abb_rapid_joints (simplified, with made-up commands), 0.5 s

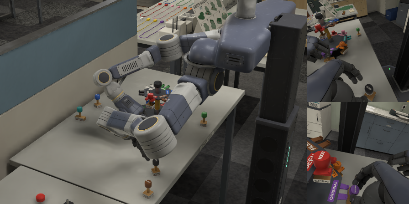R joints -20 76 -92 32 113 -108 -103, 387 65 88, -10 -35 -93, -96 27 0, 17, tips 15 29 124, 23 62 125, 6 60 125, -10 43 56, -22 41 51. L joints 84 77 -115 106 116 -70 -60, 262 227 83, -41 -7 -91, -17 99 0, 34, tips 15 -22 125, 24 -71 126, 6 -71 126, -10 -41 66, -21 -39 59. Torso joints 598. Base. Camera -366 1414 1005, 41 -78 -47, -89 -46 1
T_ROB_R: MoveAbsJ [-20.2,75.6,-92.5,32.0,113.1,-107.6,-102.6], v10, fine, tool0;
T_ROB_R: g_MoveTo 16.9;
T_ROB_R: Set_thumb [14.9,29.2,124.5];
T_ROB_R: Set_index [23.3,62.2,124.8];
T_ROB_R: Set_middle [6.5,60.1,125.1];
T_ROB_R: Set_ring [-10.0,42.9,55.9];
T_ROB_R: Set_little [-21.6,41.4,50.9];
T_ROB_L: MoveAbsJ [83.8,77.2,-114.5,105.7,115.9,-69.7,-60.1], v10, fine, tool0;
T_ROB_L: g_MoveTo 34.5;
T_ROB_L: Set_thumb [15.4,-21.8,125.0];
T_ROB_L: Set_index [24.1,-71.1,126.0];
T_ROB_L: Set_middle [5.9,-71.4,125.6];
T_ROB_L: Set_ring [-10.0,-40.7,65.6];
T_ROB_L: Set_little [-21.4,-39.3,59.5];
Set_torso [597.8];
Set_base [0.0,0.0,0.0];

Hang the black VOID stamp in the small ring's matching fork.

T_ROB_R: MoveAbsJ [-13.2,74.7,-93.0,40.3,112.4,-106.4,-100.9], v80, fine, tool0;
T_ROB_R: g_MoveTo 2.0;
T_ROB_R: Set_thumb [15.9,42.5,121.4];
T_ROB_R: Set_index [22.4,56.7,123.1];
T_ROB_R: Set_middle [6.1,52.2,121.3];
T_ROB_R: Set_ring [-10.2,43.2,55.7];
T_ROB_R: Set_little [-21.2,41.4,50.9];
T_ROB_L: MoveAbsJ [86.4,74.9,-119.9,106.7,112.1,-66.4,-61.9], v80, fine, tool0;
T_ROB_L: g_MoveTo 3.9;
T_ROB_L: Set_thumb [15.0,-31.9,124.5];
T_ROB_L: Set_index [24.1,-60.0,125.5];
T_ROB_L: Set_middle [5.9,-59.9,124.6];
T_ROB_L: Set_ring [-10.1,-40.7,65.7];
T_ROB_L: Set_little [-20.7,-38.6,59.0];
Set_base [-0.2,-0.1,0.0];
